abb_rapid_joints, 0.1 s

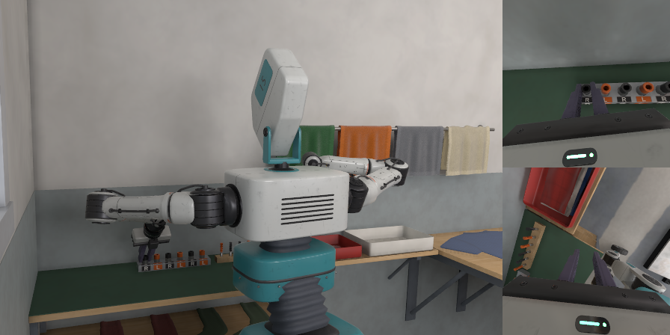R joints 113 72 -96 138 -81 93 -36, 327 -268 170, 14 -2 -99, -97 -22 -13, 34. L joints 85 48 -103 99 -135 53 -111, 627 241 44, 64 -1 -77, -2 -100 0, 21. Torso joints 326. Base. Camera -1044 706 609, 87 -48 -13, -48 -88 2
T_ROB_R: MoveAbsJ [112.9,72.2,-95.9,138.5,-81.2,92.9,-36.3], vmax, fine, tool0;
T_ROB_R: g_MoveTo 34.0;
T_ROB_L: MoveAbsJ [84.7,48.3,-102.7,99.2,-134.9,53.3,-111.2], vmax, fine, tool0;
T_ROB_L: g_MoveTo 20.9;
Set_torso [326.2];
Set_base [0.0,0.0,0.0];

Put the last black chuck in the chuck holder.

T_ROB_R: MoveAbsJ [113.0,72.2,-95.9,138.5,-81.1,93.0,-36.3], vmax, fine, tool0;
T_ROB_L: MoveAbsJ [85.0,48.2,-102.7,99.1,-134.1,53.6,-111.7], vmax, fine, tool0;
T_ROB_L: g_MoveTo 34.9;
